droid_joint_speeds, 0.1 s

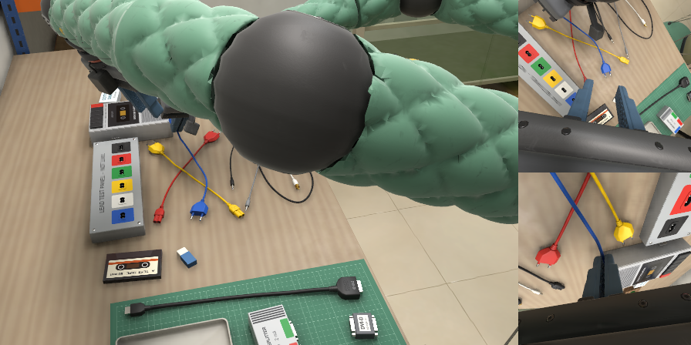R joints 95 -2 -103 65 -111 73 -76, 965 233 67, 51 -8 -86, 46 87 19, 3. L joints -48 134 39 82 144 -79 104, 836 407 250, -15 -37 -92, -99 4 14, 32. Torso joints 524. Camera 202 907 727, 48 -62 -62, -79 -61 -1

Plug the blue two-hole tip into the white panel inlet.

[0.12, 0.09, -0.08, 0.41, -0.58, -0.25, 0.66, 1.00, -0.19, 0.15, 0.07, -0.18, 0.15, 0.12, 0.44, 0.71, -0.011]
